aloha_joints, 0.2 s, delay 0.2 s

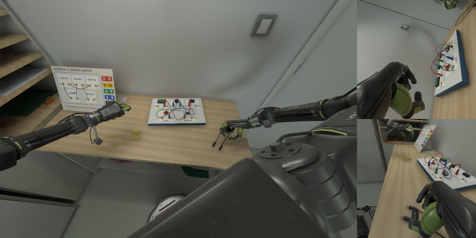R joints 33 98 -86 92 -2 51 91, 250 -424 84, -18 54 -82, 88 46 11, 9, tips 18 30 106, 18 65 107, 6 43 74, -10 40 66, -21 39 60. L joints 86 20 -126 61 42 40 17, 622 -13 166, 52 -55 -66, 20 82 -53, 10, tips 18 -29 106, 18 -65 107, 7 -43 74, -10 -40 67, -21 -39 60. Torso joints 437. Base. Head -29 50. Camera 89 -40 641, 56 -31 -77, -49 -87 0
[1.508, 0.356, -2.193, 1.058, 0.727, 0.690, 0.304, 0.10, 0.018, -0.029, 0.106, 0.018, -0.065, 0.107, 0.007, -0.043, 0.074, -0.010, -0.040, 0.067, -0.021, -0.039, 0.060, 0.569, 1.719, -1.506, 1.614, -0.037, 0.892, 1.582, 0.09, 0.018, 0.030, 0.106, 0.018, 0.065, 0.107, 0.006, 0.043, 0.074, -0.010, 0.040, 0.066, -0.021, 0.039, 0.060, 0.437, 0.000, 0.000, 0.000, -0.512, 0.874]

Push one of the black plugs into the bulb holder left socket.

[1.508, 0.356, -2.193, 1.059, 0.727, 0.690, 0.304, 0.10, 0.018, -0.029, 0.106, 0.018, -0.065, 0.108, 0.007, -0.043, 0.074, -0.010, -0.040, 0.067, -0.021, -0.039, 0.060, 0.515, 1.667, -1.531, 1.569, -0.081, 0.828, 1.600, 0.10, 0.018, 0.030, 0.106, 0.018, 0.065, 0.107, 0.007, 0.044, 0.074, -0.010, 0.041, 0.066, -0.021, 0.039, 0.060, 0.437, 0.000, 0.000, 0.000, -0.511, 0.873]
